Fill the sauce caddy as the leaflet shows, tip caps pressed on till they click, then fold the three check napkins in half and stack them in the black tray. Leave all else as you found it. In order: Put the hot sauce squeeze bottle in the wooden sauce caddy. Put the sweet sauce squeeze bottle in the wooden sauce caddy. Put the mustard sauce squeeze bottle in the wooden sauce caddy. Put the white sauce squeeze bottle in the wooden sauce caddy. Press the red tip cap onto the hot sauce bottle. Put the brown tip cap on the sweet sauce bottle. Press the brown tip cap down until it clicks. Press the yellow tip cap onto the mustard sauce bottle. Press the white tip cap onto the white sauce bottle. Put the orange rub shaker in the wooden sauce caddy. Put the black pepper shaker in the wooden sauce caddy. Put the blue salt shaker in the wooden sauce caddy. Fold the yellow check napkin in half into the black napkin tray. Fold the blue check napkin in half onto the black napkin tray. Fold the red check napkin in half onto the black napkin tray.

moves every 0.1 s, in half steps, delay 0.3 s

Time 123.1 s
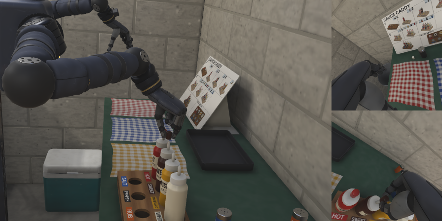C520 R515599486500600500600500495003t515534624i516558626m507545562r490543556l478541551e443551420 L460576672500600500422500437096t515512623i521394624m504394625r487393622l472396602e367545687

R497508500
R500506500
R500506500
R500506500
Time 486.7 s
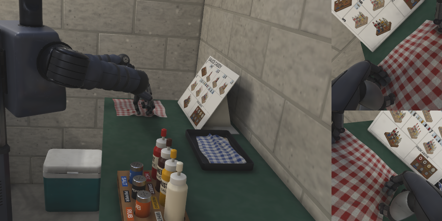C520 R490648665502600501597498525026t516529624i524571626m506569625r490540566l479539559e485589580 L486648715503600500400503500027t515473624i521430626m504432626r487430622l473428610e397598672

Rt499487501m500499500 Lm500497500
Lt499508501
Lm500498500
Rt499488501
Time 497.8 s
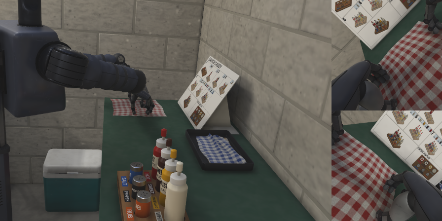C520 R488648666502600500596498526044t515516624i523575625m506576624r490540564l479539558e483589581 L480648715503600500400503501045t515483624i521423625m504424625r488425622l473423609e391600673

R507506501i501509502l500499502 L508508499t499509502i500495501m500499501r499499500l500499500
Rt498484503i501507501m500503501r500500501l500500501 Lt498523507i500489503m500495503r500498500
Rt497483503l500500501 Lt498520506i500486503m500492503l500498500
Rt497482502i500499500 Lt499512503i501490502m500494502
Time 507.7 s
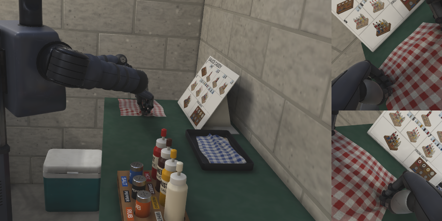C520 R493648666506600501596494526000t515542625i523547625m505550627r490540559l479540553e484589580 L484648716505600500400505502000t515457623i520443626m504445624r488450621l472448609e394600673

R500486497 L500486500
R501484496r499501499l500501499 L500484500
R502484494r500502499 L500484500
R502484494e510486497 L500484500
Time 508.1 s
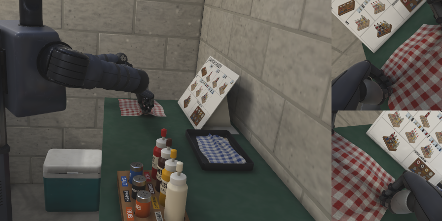C520 R493646665506600501596494526000t515542625i523548625m505550627r490541557l479541552e485588580 L485646716505600500400505502000t515457623i520443626m504445624r488450621l472448609e394599673

R501484496 L500482500
R499484494 L499482502
R499484494 L499484502e495490506
R501484496 L500484500e495490506
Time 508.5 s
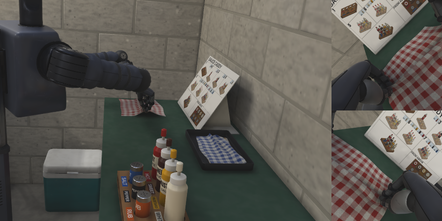C520 R493643664506600501596494526000t515542625i523548625m505550627r490543556l478542551e487586579 L485643716505600500400505502000t515457623i520443626m504445624r488450621l472448609e394598674

R501486496 L500486500e498494503
R500490497 L500490500e497496500
L500496500
hold
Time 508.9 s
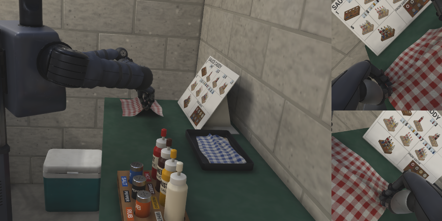C520 R493639664506600501596494526000t515542625i523548625m505550627r490543556l478542551e489584579 L484639716505600500400505501000t515457623i520443626m504445624r488450621l472448609e393596675

hold
hold
R501498498 L500498500
R501490498e501488498 L500488500e497490500
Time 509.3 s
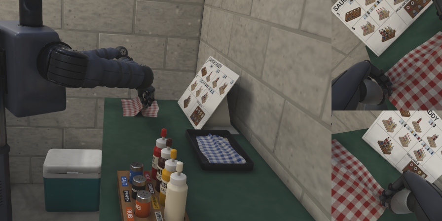C520 R493638663506600501596494526000t515542625i523548625m505550627r490543556l478542551e489584579 L484638716505600500400505502000t515457623i520443626m504445624r488450621l472448609e393596675

R501474498e500472500 L500472500e497474500
R498458499e500460500 L500456500e497462500
R498450499e500458500 L498450499e499458502
R498454499e500460500 L498452499e499460502
R501462498e500462500 L500460500e500462500
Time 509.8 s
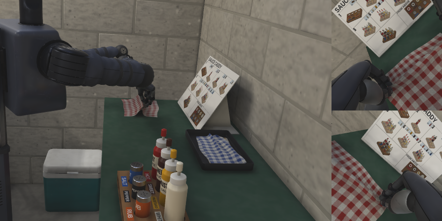C520 R493635663506600501596494526000t515542625i523548625m505550627r490543556l478542551e489581578 L485635716505600500400505502000t515457623i520443626m504445624r488450621l472448609e393593675

R500464500e500462500 L500464500e500462500
R500464500e500462500 L500464500e498462499
R498464499e500464500 L500464500e498464499
R500472497e498468499 L500474500e500468497
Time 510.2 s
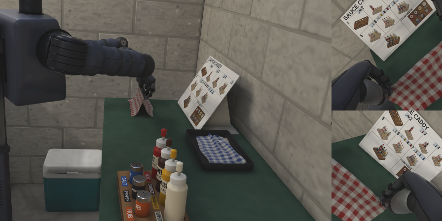C520 R493626663506600501596494526000t515542625i523548625m505550627r490543556l478542551e489572578 L484625716505600500400505502000t515457623i520443626m504445624r488450621l472448609e392585675

Re498480499 L500488500e500480497
Le500492497
hold
hold
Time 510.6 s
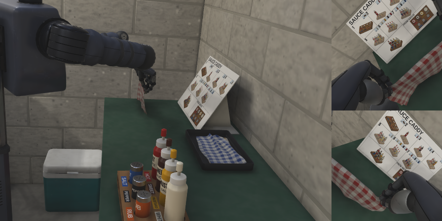C520 R493618663506600501596494526000t515542625i523548625m505550627r490543556l478542551e489564578 L484618716505600500400505502000t515457623i520443626m504445624r488450621l472448609e393577675

R500498500
hold
hold
hold
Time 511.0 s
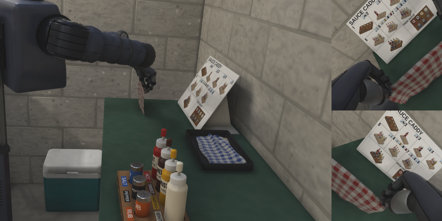C520 R493618663506600501596494526000t515542625i523548625m505550627r490543556l478542551e489564578 L484618716505600500400505502000t515457623i520443626m504445624r488450621l472448609e393576675

hold
hold
hold
hold
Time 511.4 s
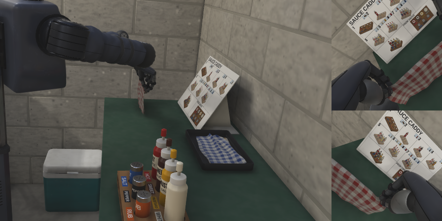C520 R493618663506600501596494526000t515542625i523548625m505550627r490543556l478542551e489564578 L484618716505600500400505502000t515457623i520443626m504445624r488450621l472448609e393576675

hold
hold
hold
hold
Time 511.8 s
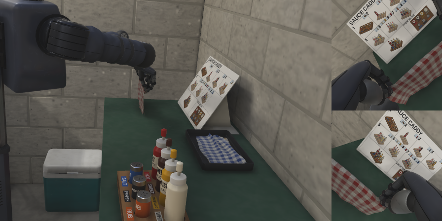C520 R493618663506600501596494526000t515542625i523548625m505550627r490543556l478542551e489563578 L484618716505600500400505502000t515457623i520443626m504445624r488450621l472448609e393576675

hold
hold
hold
hold
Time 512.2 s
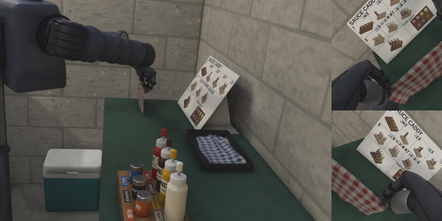C520 R493618663506600501596494526000t515542625i523548625m505550627r490543556l478542551e489563578 L484618716505600500400505502000t515457623i520443626m504445624r488450621l472448609e393576675

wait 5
R501496498 L499496494500498500500
R502492494500498500500 L499492492
R504488488500496500500 L497488488500496500500
R507484485500494500500 L496484482500494500500
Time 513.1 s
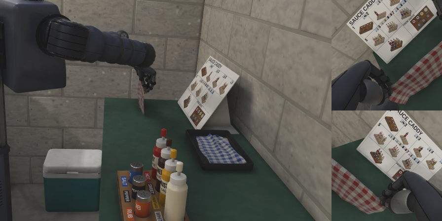C520 R493618663506600501596494526000t515542625i523548625m505550627r490543556l478542551e489563578 L484618716505600500400505502000t515457623i520443626m504445624r488450621l472448609e393576675

R510480480500492500500 L496480476500492500500
R511476476500490500500 L495478471500492500500
R515474471500490500500 L495474468500490500500
R516472467500488500500 L494474462500488500500
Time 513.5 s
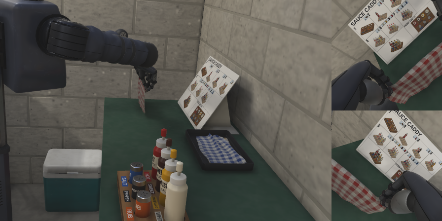C520 R494616661506600501596494529000t515542625i523548625m505550627r490543556l478542551e492563576 L484616713505600500400505498000t515457623i520443626m504445624r488450621l472448609e390577676

R517474465499486502500 L492474458500486500500
R518476464499486502500 L493476454498486499500
R520480462500486500500 L493478454498486499500
R518482464500486500500 L493482454499486502500
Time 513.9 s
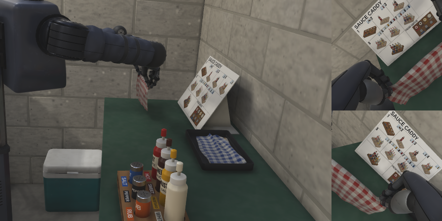C520 R497611656506600502593494536000t515542625i523548625m505550627r490543556l478542551e500560569 L483611707506600501401506491000t515457623i520443626m504445624r488450621l472448609e384577677

R518486464500484500500 L495486455500486500500
R518490464500484500500e530488452 L495490455500484500500
R518496464500486500500 L494496452500484500500
R517498465499486502500 L494498452499486502500
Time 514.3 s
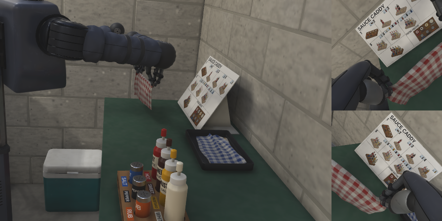C520 R501606648505600502589494546000t515542625i523548625m505550627r490543556l478542551e507559560 L481606697506600501402506480000t515457623i520443626m504445624r488450621l472448609e379578677

R517502465499486502500 L494500452499486502500
R519500466500486500500 L494500452500486500500
R519500466500486500500 L493500451500486500500
R517500465500484500500 L494498452500486500500
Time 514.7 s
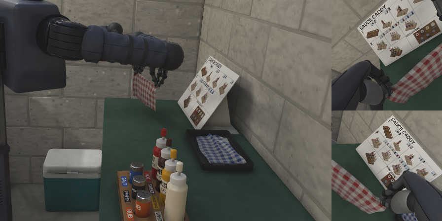C520 R505605640505600503583494556000t515542625i523548625m505550627r490543556l478542551e513557550 L480605687506600502405506469000t515457623i520443626m504445624r488450621l472448609e377580677

R515500468500486500500 L496498453500486500500
R514500470500488500500 L496500456499488502500
R513500474500488500500e510494462 L497502462499490502500
R512500479500490500500e509488466 L498500468500490500500
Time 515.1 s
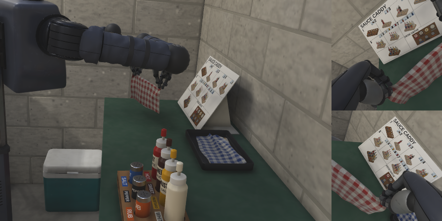C520 R509605633505600503576494564000t515542625i523548625m505550627r490543556l478542551e517557539 L479605677506600502409506459000t515457623i520443626m504445624r488450621l472448609e378583676

R508500483500492500500e507492472 L497500475500492500500
R507500485500494500500e503500480 L496500479500494500500
R506500489500496500500 L498500483499496502500
R505500494500496500500 L499498489
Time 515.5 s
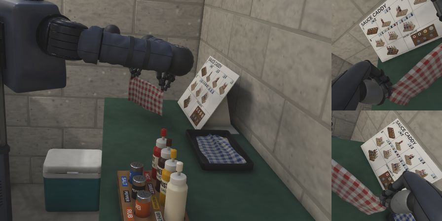C520 R512605628505600504571494571000t515542625i523548625m505550627r490543556l478542551e519556531 L478605668505600503413506451000t515457623i520443626m504445624r488450621l472448609e380585674

L501498496500498500500
hold
hold
hold
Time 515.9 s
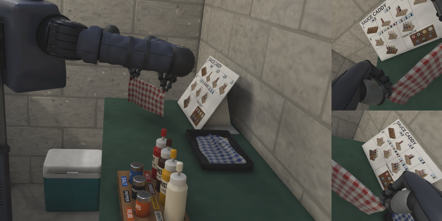C520 R513605625504600504568494573000t515542625i523548625m505550627r490543556l478542551e520556527 L478605664505600502414505448000t516457623i520443626m504445624r488450621l472448609e382586673

hold
hold
hold
hold
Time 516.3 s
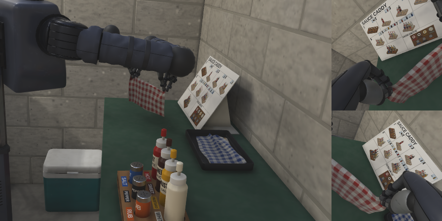C520 R513605625504600504568494574000t515542625i523548625m505550627r490543556l478542551e520556527 L478605664505600502415505448000t516457623i520443626m504445624r488450621l472448609e382586673

hold
hold
hold
hold
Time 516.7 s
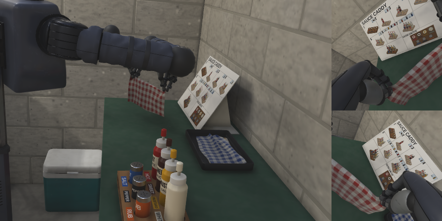C520 R513605625504600504568494573000t515542625i523548625m505550627r490543556l478542551e520556527 L478605664505600502415505448000t516457623i520443626m504445624r488450621l472448609e382586673

hold
hold
hold
hold
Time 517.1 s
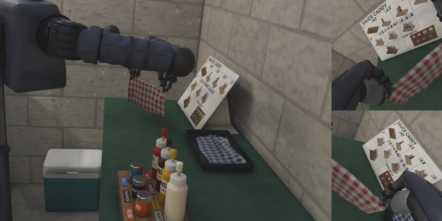C520 R513605625504600504568494573000t515542625i523548625m505550627r490543556l478542551e520556527 L478605664505600502415505448000t516457623i520443626m504445624r488450621l472448609e382586673

B500500495
B500500484
B500500468
R502500494 L502500497 B500500454
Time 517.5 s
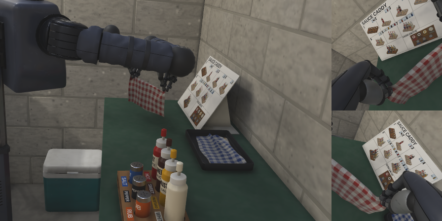C520 R513605625504600504568494573000t515542625i523548625m505550627r490543556l478542551e520556527 L478605664505600502415505448000t516457623i520443626m504445624r488450621l472448609e382586673

L505500494 B500500443
B500500436
B500500430
R498498499 B500500426
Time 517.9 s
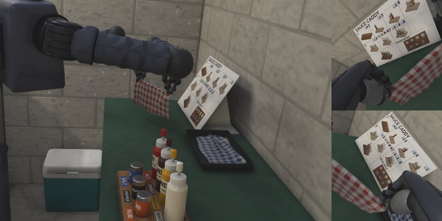C520 R519605615505600504573494568000t515542625i523548625m505550627r490543556l478542551e518556516 L487605657505600502411505455000t515457623i520443626m504445624r488450621l472448609e392586673

B500500425
R500500497500502500500 B500500427
R501500498 B500500433
B500500441
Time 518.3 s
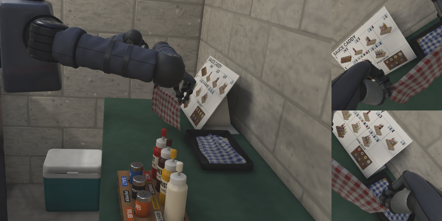C520 R530605586505600503586494551000t515542624i523548625m505550627r490543556l478542551e508556491 L508605634505600501404505474000t515457623i520443626m504445624r488450621l472448609e418586670

B500500451
B500500463
R499500504 L498500503 B500500476
R499500504
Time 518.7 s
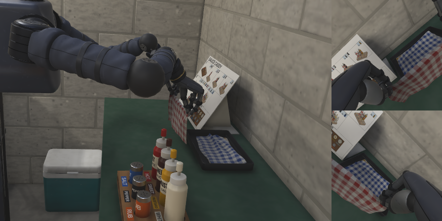C520 R535605557506600502595494532000t515543624i523548625m505550627r490543556l478542551e494556468 L523605608505600500400505494000t515457623i520443626m504445624r488450621l472448609e442586661

R499500504 L498500506
hold
hold
R500498500500498500500
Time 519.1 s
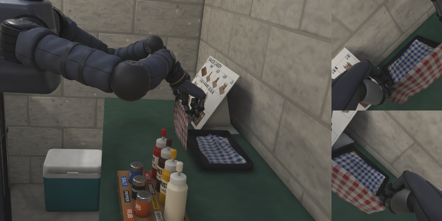C520 R535605545506600501597494524000t515543624i523548625m505550627r490543556l478542551e488556460 L527605597505600500400505502000t515457623i520443626m504445624r488450621l472448609e451586657

hold
R500500497
hold
hold
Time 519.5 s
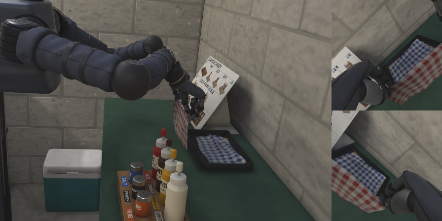C520 R535605547506600501597494525000t515543624i523549625m505550627r490543556l478542551e488556460 L527605599505600499400505502000t515457623i520443626m504445624r488450621l472448609e450586657

hold
hold
hold
hold
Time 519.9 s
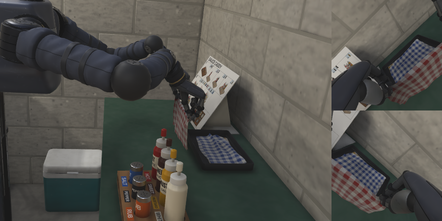C520 R535605546506600501596494526000t515543624i523549625m505550627r490543556l478542551e488556460 L527605599505600499400505502000t515457623i520443626m504445624r488450621l472448609e450586657

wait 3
L500500500
R504500501 L504502501
R509502502 L509502502
R514504501 L514504501
R519506502 L519504502
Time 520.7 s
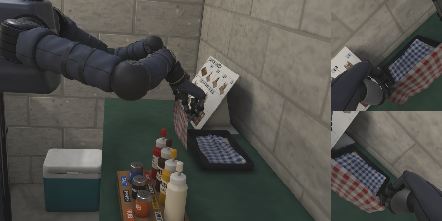C520 R535605546506600501596494526000t515543624i523549625m505550627r490543556l478542551e488556460 L527605598505600499400505502000t515457623i520443626m504445624r488450621l472448609e450586657

R523506503 L523506503
R528506504 L526508503501500498500
R532508502501498498500 L530510504501498498500
R532508502 L533508503
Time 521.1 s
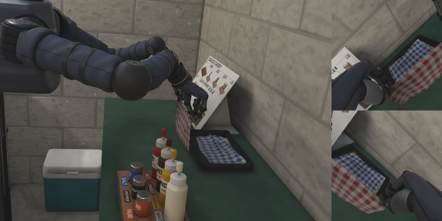C520 R538606547506600501597494526000t515543624i523549625m505550627r490543556l478542551e488557461 L529606599505600500400505502000t515457623i520443626m504445624r488450621l472448609e451586656

R532508502 L533508503
R533508503 L533508503500500497500
R533510503 L532510505
R533512503 L530510504
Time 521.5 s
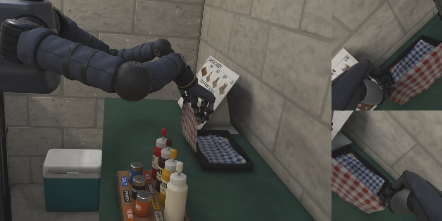C520 R544608547506600502596494526000t515543624i523549625m505550627r490543556l478542551e489558463 L536607599506600500400506501000t515457623i520443626m504445624r488450621l472448609e454586654

R530514504 L530512504
R529516502500498497500e504500514 L529516502501498498500
R526518503 L526518503500498497500
R524518501 L523520503
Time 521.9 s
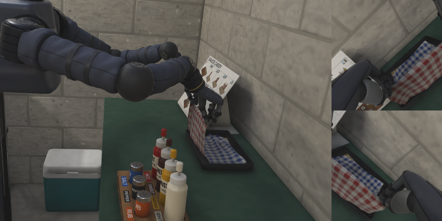C520 R551610548506600502596494527000t515543624i523549625m505550627r490543556l478542551e490559467 L543610600507600500400507501000t515457623i520443626m504445624r488450621l472448609e456586651

R523524503501500498500 L523524506500500497500
R523524503502500497500 L522526505
R523526503 L523526503
R522526502500502497500 L522526502500500497500
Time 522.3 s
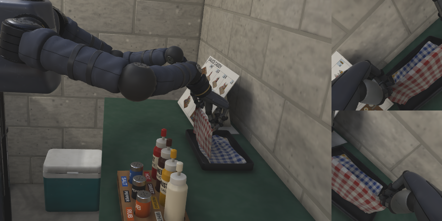C520 R557614549507600502596493527000t515543624i523549625m505550627r490543556l478542551e491560470 L549613601508600500400508500000t515457623i520443626m504445624r488450621l472448609e458586648

R522526502500502497500 L523524503
R522524505 L522524505500500497500
R523524503500500497500 L523524503
R523524503501498496500 L523526503501500496500
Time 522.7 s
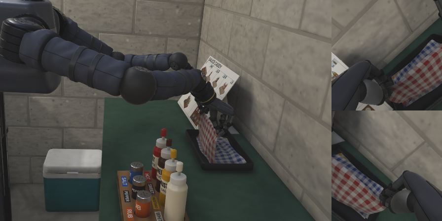C520 R562619549508600502596491527000t515543624i523549625m505550627r490543556l478542551e491563473 L554619602509600500400509500000t515457623i520443626m504445624r488450621l472448609e459587646

R523524503 L523524503
R522524502 L522522502500502497500
R522524502501498498500 L523522503500502497500
R523522503501498496500 L522522505
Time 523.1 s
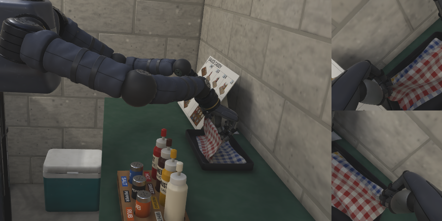C520 R568624550510599503596489527000t515543624i523549625m505550627r490543556l478542551e492566477 L559625602511599500401511500000t515457623i520443626m504445624r488450621l472448609e460588643

R520518503 L520520503500500497500
R517516501 L516516502500500497500
R512514501501500498500 L512512501501502498500
R509510502 L509508502501502498500m500504499
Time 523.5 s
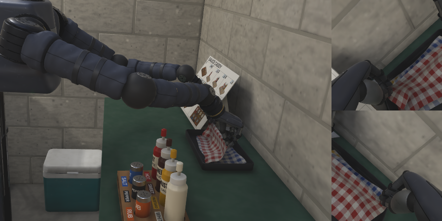C520 R573630551512599504595488528000t515543624i523549625m505550627r490543556l478542551e492569482 L564630603512599500401512501000t515457623i520443626m504445624r488450621l472448609e462589639

L506504502
hold
R500500500 L500500500
hold
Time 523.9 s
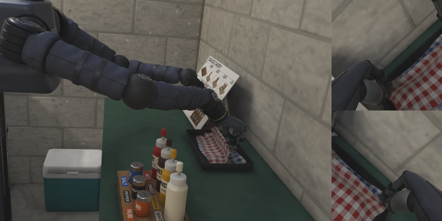C520 R576633551513599504595486528000t515543624i523549625m505550627r490543556l478542551e492570485 L567633603514599500401514502000t515457623i520443626m504445624r488450621l472448609e463589637

hold
hold
R504502501 L504502501
R509506502 L509506502
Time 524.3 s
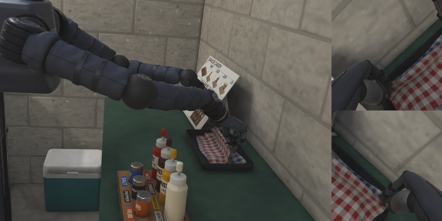C520 R576633551513599504595486528000t515543624i523549625m505550627r490543556l478542551e492570485 L568633603514599500401514502000t515457623i520443626m504446625r488450621l472448609e463589637

R512508501500498497500 L512508501501500498500
R516510500 L514510501
R518512499 L517512501501500498500
R519512502501500498500 L518512504502500497500
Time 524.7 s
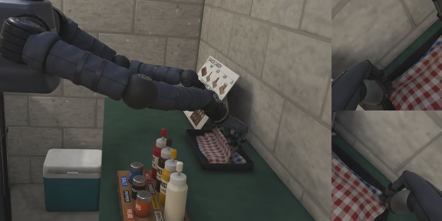C520 R577634552513599504595486528000t515543624i523549625m505550627r490543556l478542551e492571487 L569634604514599500401514502000t515457623i520443626m504446625r488450621l472448609e464588636

R519514502 L518512504
R519514505501500498500 L519514502501502498500
R519514502500498497500 L519514502502502497500
R517512501501498496500 L518512504
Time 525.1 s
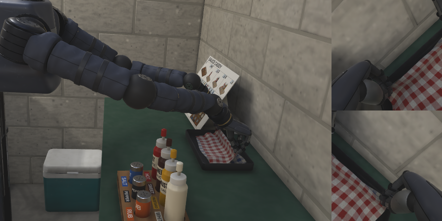C520 R581636552515599505594485529000t515543624i523549625m505550627r490543556l478542551e492572491 L573636604515599501401515503000t515457623i520443626m504446625r488450621l472448609e465588633

R514510501 L515510504502500497500
R512510501 L512508501
R509508502500500497500 L510508500
R507504501 L507506501500500497500
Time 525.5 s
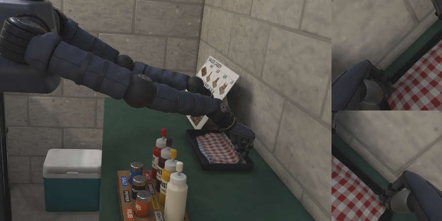C520 R585639553516598506594483530000t515543624i523549625m505550627r490543556l478542551e491573497 L577639605517599502401517504000t515457623i520443626m504446625r488450621l472448609e468586628

R504502501
hold
hold
hold
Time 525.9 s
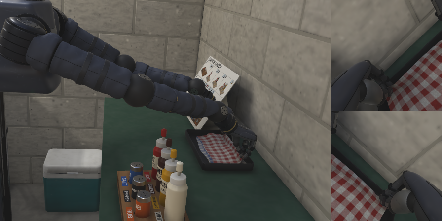C520 R587641553517598506594482530000t515543624i523549625m505550627r490543556l478542551e490574502 L579641605519598503402518504000t515457623i520443626m504446625r488450621l472448609e469586625

L500500500
R501500498t502518493i498492497m500490494r500500501l500500501 L500502500t502486494i500512496m500503498r500499500l500499500
R501502498t501507497i500500499m501498497r500499502l500500503 L500502500t501495498i500506498m500499500r500495500l500495500
Rt500497499i500507500m501505498r500498505l500499505 L500502500t500508501i500496500m500493501r500492500l500489500
R499502502t499487500i501513501m501512499r500498508l501498504 L500502500t500512501i500493500m500492501r500488500l500491500
